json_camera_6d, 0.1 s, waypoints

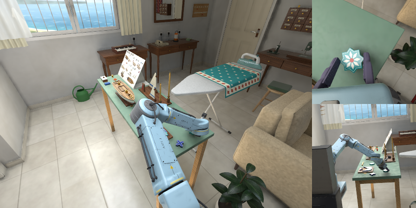R 267 171 944, 20 28 94, 96 16 -25, 58. Base. Camera 724, 0 -82 -58
{"arm": {"position": [0.267, 0.171, 0.944], "rotation": [0.223, -0.947, 0.232, 0.955, 0.164, -0.247], "gripper": 0.058}, "base": [0.000, 0.000, 0.000]}

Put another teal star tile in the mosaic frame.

{"arm": {"position": [0.151, 0.141, 0.923], "rotation": [0.225, -0.947, 0.231, 0.954, 0.166, -0.249], "gripper": 0.055}, "base": [0.000, 0.000, 0.000]}
